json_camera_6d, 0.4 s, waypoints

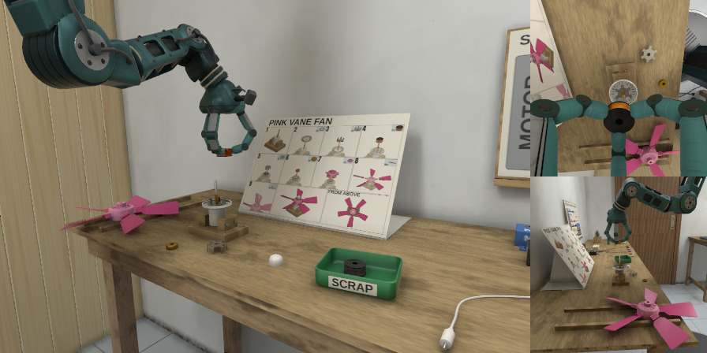R -90 -47 746, 3 99 16, -96 7 -25, 30, tips 0 -23 135, 20 12 135, -21 12 135. Base. Camera 1035, -3 -99 -16
{"arm": {"position": [-0.090, -0.047, 0.746], "rotation": [0.262, 0.147, -0.954, -0.964, 0.072, -0.254], "gripper": 0.030, "thumb": [0.000, -0.023, 0.135], "index": [0.020, 0.012, 0.135], "middle": [-0.021, 0.012, 0.135]}, "base": [0.000, 0.000, 0.000]}

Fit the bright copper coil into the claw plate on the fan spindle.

{"arm": {"position": [-0.086, -0.004, 0.751], "rotation": [-0.190, 0.163, -0.968, -0.981, -0.003, 0.192], "gripper": 0.015, "thumb": [0.000, -0.013, 0.129], "index": [0.008, 0.001, 0.126], "middle": [-0.008, 0.001, 0.125]}, "base": [0.000, 0.000, 0.000]}
